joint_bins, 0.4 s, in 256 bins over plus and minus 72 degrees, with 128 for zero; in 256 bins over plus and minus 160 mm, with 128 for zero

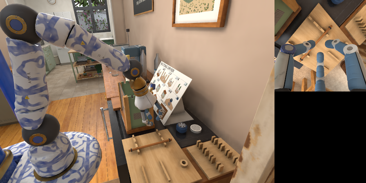R joints -4 5 -3 121 0 36 76, 482 6 151, 30 0 -95, 24 -97 7, 26, tips 0 -21 146, 18 10 147, -18 11 146. Torso joints 536. Base. Camera 303 -470 539, 21 87 -44, 96 -27 -6

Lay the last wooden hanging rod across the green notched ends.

128 132 124 139 129 109 145 48 128 128 128 128 128 128 128 128 128 128 128 128 128
